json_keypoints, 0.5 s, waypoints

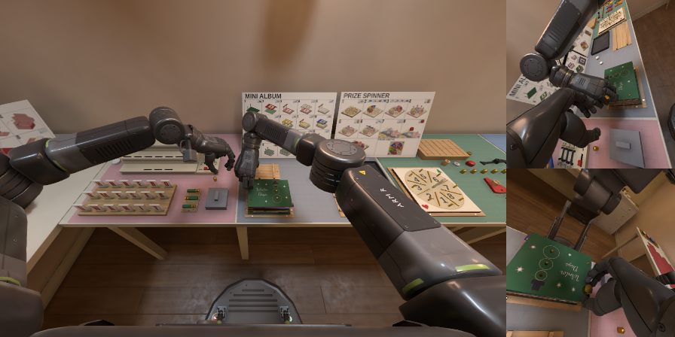R 477 9 79, 0 0 -100, -96 29 0, 24, tips 15 27 124, 24 66 125, 7 66 125, -10 40 66, -22 39 60. L 465 108 173, -1 0 -100, -50 87 0, 28, tips 15 -25 125, 24 -68 125, 6 -68 126, -10 -40 66, -21 -39 59. Base. Head 0 47. Camera 86 1 602, 66 0 -75, 0 -100 0
{"right": {"points": [477.2, 9.3, 198.6, 498.6, 2.7, 78.7, 456.3, 15.3, 78.6], "thumb": [14.7, 27.1, 124.3], "index": [24.0, 66.2, 125.3], "middle": [6.5, 66.4, 125.5], "ring": [-10.1, 40.4, 65.7], "little": [-21.6, 39.0, 59.6]}, "left": {"points": [465.9, 107.9, 292.7, 452.9, 128.5, 172.8, 476.6, 87.2, 172.6], "thumb": [14.7, -25.4, 124.6], "index": [24.2, -68.3, 125.4], "middle": [6.0, -67.8, 125.5], "ring": [-9.7, -40.5, 66.1], "little": [-21.1, -39.2, 59.4]}, "base": [0.0, 0.0, 0.000], "head": [0.002, 0.820]}

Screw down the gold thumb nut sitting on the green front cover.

{"right": {"points": [476.8, 10.5, 198.5, 487.2, 6.6, 78.6, 468.2, 12.9, 78.4], "thumb": [14.8, 35.0, 124.3], "index": [24.0, 59.0, 125.3], "middle": [6.5, 57.7, 125.6], "ring": [-10.1, 40.4, 65.8], "little": [-21.0, 39.0, 59.1]}, "left": {"points": [465.8, 108.8, 292.5, 452.8, 129.2, 172.6, 476.4, 88.0, 172.4], "thumb": [14.8, -25.1, 124.6], "index": [24.2, -68.2, 125.4], "ring": [-9.8, -40.5, 66.1], "little": [-20.9, -39.2, 59.5]}, "base": [0.0, -0.1, 0.000]}
